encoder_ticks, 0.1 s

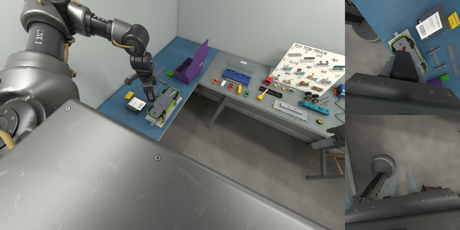R joints 128 54 -127 123 -74 15 -46, 428 -380 1220, 0 0 -100, 34 -94 0, 20. L joints 104 49 -120 122 -69 -2 111, 430 333 1103, 0 0 -100, 76 65 0, 42. Torso joints 939. Base. Camera 108 30 1617, 44 22 -87, 45 -89 0
3500,2664,601,3448,1205,2217,1526,20,3232,2607,682,3439,1266,2021,3308,42,939,0,0,2048

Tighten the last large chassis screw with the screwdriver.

3501,2667,600,3449,1205,2216,1525,20,3219,2608,680,3441,1272,2008,3298,32,939,0,0,2048
